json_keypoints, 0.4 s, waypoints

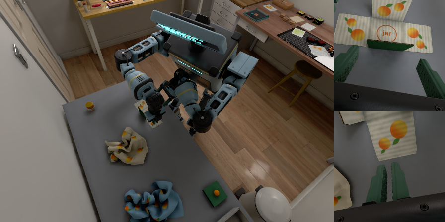R 494 8 63, 0 0 -100, -97 26 0, 9. L 366 -69 76, 67 -27 -69, -37 -93 0, 90. Base. Camera 861 331 930, -45 -31 -84, -62 79 5
{"right": {"points": [494.2, 8.5, 182.9, 508.2, 4.5, 62.8, 480.0, 12.0, 62.9]}, "left": {"points": [286.0, -36.5, 159.6, 345.9, -119.8, 76.5, 386.7, -17.4, 76.4]}, "base": [0.0, 0.0, 0.000]}

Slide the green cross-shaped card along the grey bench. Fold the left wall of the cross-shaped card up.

{"right": {"points": [494.5, 8.3, 182.5, 508.4, 4.0, 62.5, 480.0, 12.2, 62.6]}, "left": {"points": [285.5, -50.1, 150.1, 357.2, -126.5, 69.8, 386.2, -20.2, 70.0]}, "base": [-0.1, 0.0, 0.000]}
